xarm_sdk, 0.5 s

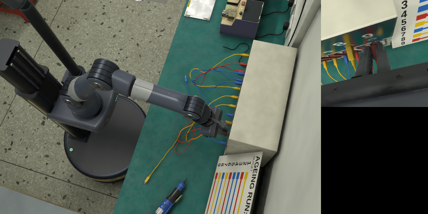R 738 -13 986, 53 0 -85, 0 -100 0, 11. Base. Camera 749 -410 2248, -21 32 -92, 95 30 -11
arm.set_servo_cartesian([737.9, -13.0, 986.5, -180.0, -32.2, -0.1])
arm.set_gripper_position(83)
base.move(0.0, 0.0, 0.0)

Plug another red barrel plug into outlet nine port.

arm.set_servo_cartesian([753.4, -13.4, 986.7, -180.2, -32.3, 0.0])
arm.set_gripper_position(0)
base.move(0.0, -0.1, 0.0)
